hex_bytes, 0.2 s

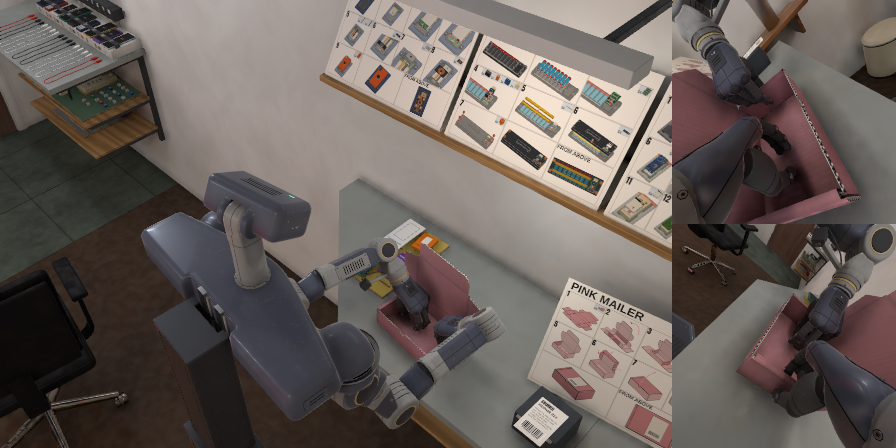R 228 1509 1115, 2 100 1, -60 0 80, 1, tips 16 33 123, 17 55 122, 7 45 58, -10 44 55, -22 42 50. L 146 1528 1230, 6 100 3, -68 2 73, 24, tips 15 -31 123, 23 -69 125, 6 -71 125, -10 -41 64, -21 -40 58. Base. Camera 1545, -3 68 73, 100 5 0

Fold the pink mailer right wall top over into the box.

800800800800800800FFF7F27F880480280E80B800800800800800800800800800800800800800800800AD2800800800800800800800800800800800800800800800800800800
